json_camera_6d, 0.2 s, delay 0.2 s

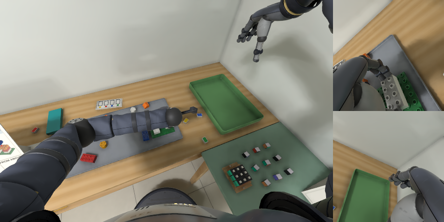R 266 -206 441, 0 59 81, -7 -80 59, 96, tips 15 -12 123, 21 106 124, 4 106 125, -13 107 122, -28 104 102. L 1 54 721, 0 59 80, 34 76 -56, 58, tips 15 -11 124, 24 -84 125, 6 -84 125, -10 -42 56, -22 -42 51. Camera 666, 0 -59 -81
{"right": {"position": [0.266, -0.206, 0.441], "rotation": [-0.998, 0.055, -0.040, -0.068, -0.804, 0.591], "gripper": 0.096, "thumb": [0.015, -0.012, 0.123], "index": [0.021, 0.106, 0.124], "middle": [0.004, 0.106, 0.125], "ring": [-0.013, 0.107, 0.122], "little": [-0.028, 0.104, 0.102]}, "left": {"position": [0.001, 0.054, 0.721], "rotation": [0.941, -0.270, 0.204, 0.339, 0.758, -0.557], "gripper": 0.058, "thumb": [0.015, -0.011, 0.124], "index": [0.024, -0.084, 0.125], "middle": [0.006, -0.084, 0.125], "ring": [-0.010, -0.042, 0.056], "little": [-0.022, -0.042, 0.051]}}

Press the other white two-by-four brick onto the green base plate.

{"right": {"position": [0.267, -0.206, 0.441], "rotation": [-0.998, 0.053, -0.039, -0.066, -0.804, 0.591], "gripper": 0.096, "thumb": [0.015, -0.012, 0.123], "index": [0.021, 0.106, 0.124], "middle": [0.004, 0.106, 0.125], "ring": [-0.013, 0.107, 0.122], "little": [-0.028, 0.104, 0.102]}, "left": {"position": [0.001, 0.066, 0.735], "rotation": [0.943, -0.267, 0.198, 0.333, 0.765, -0.552], "gripper": 0.043, "thumb": [0.017, -0.038, 0.119], "index": [0.023, -0.070, 0.124], "middle": [0.006, -0.070, 0.123], "ring": [-0.011, -0.042, 0.056], "little": [-0.021, -0.041, 0.051]}}
